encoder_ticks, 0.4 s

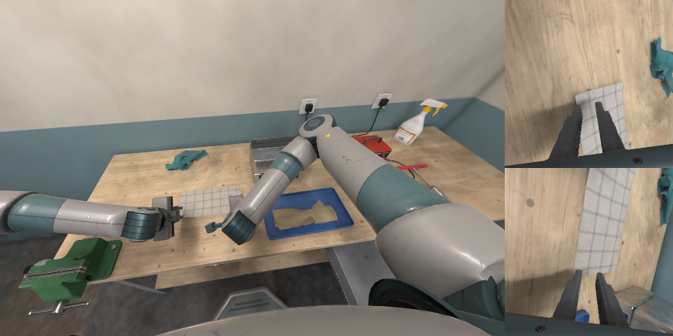R joints 80 6 -123 128 30 -98 43, 479 1 957, 64 0 -77, 77 0 64, 24. L joints 78 50 -119 140 -159 80 16, 485 237 959, 54 0 -84, 84 0 54, 24. Torso joints 858. Base. Head -8 48. Camera 133 -9 1581, 66 -9 -75, -14 -99 0
2957,2121,653,3507,2386,931,2532,24,2934,2621,690,3642,237,2957,2226,24,858,0,0,2048,1957,2595

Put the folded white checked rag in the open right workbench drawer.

2959,2119,659,3519,2393,918,2536,27,2939,2625,693,3657,242,2966,2226,27,858,0,0,2048,1957,2595
